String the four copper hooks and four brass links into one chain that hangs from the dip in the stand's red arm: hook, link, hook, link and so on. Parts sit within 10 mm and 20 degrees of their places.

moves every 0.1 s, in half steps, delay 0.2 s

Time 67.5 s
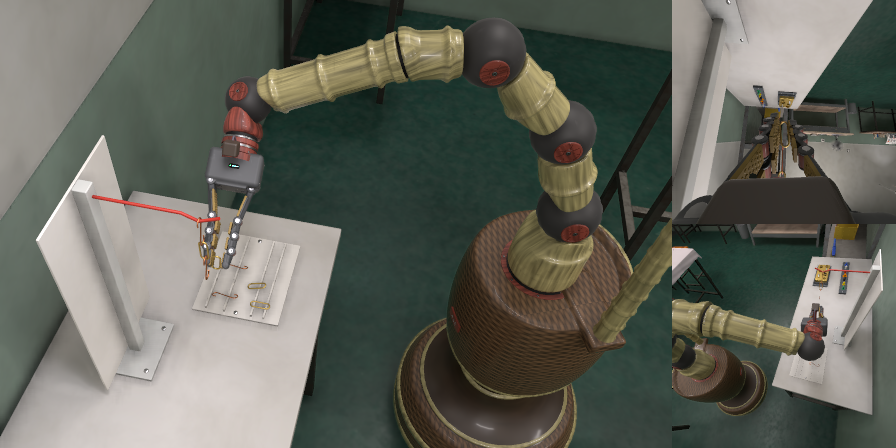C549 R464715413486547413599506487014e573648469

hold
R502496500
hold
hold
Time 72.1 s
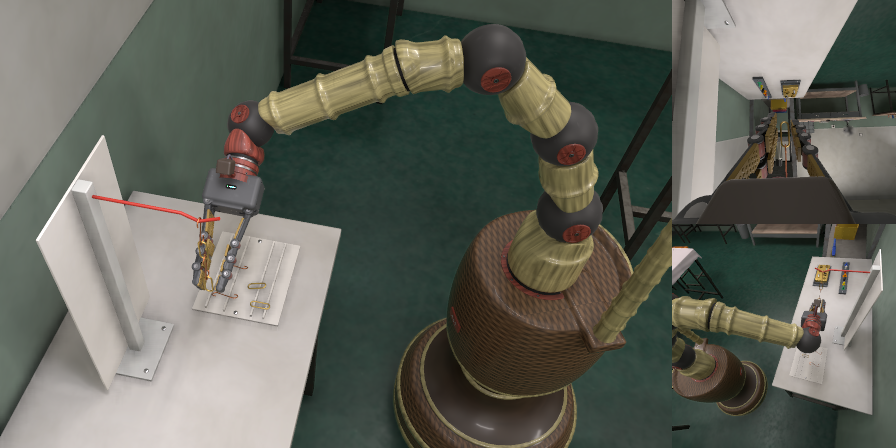C549 R462716403482541410598500480022e573648466

R503494506
R506494517
R508494529502500500500
R509496541504498502500
R510502548507492505487
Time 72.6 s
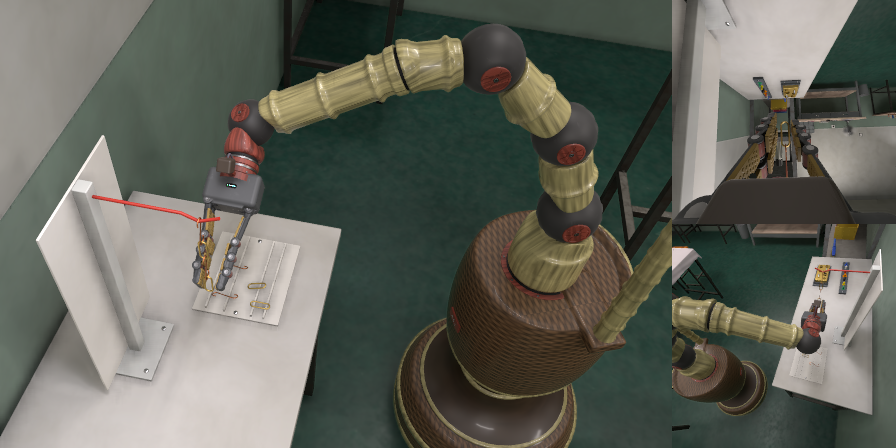C549 R462716404482541410598500480022e573648467

R508516549515486508500
R505530545521480511500
R503536541527474513500
R505538541529472514500
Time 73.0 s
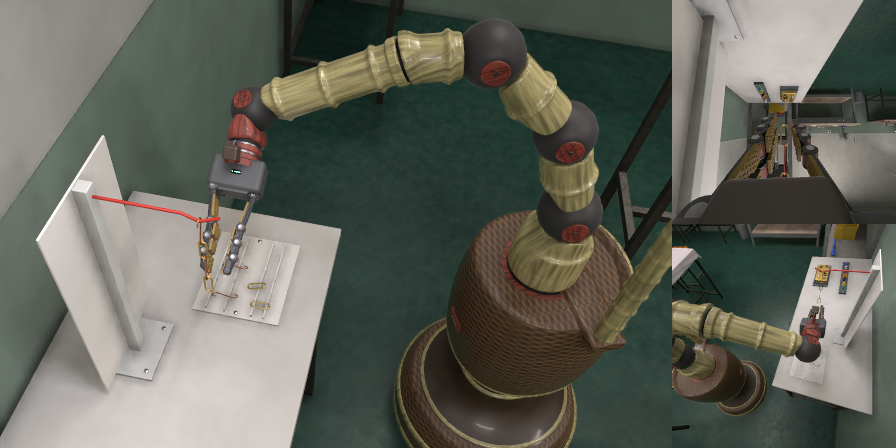C549 R464717413485545412599504485022e573648470

R505538541531472514500
R505540541529474514500
R505540539528474516500
R505540539528472516500
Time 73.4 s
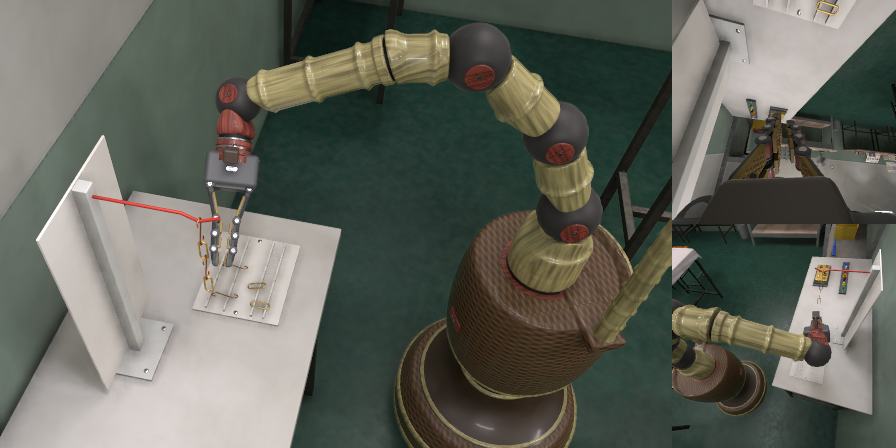C549 R464724420494558419599513502008e568651471

R505538539530472516500
R503540541531474514500
R503540541531474514500
R505540543531472514500
